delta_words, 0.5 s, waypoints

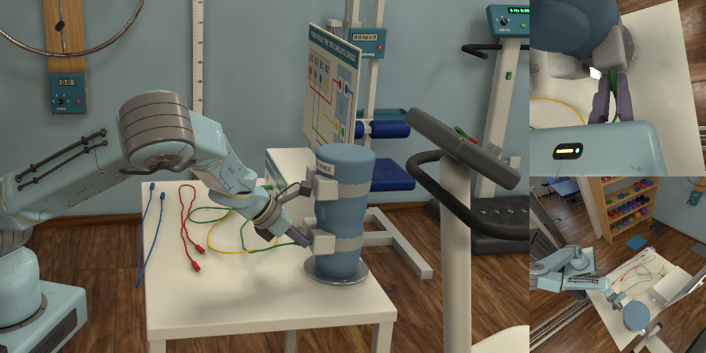R 98 580 1187, 74 66 15, 19 1 -98, 11. Base. Camera 673, 1 35 94, 100 -4 0

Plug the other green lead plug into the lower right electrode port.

R left 1 up 1 tipaway 0 open 15 B500500500
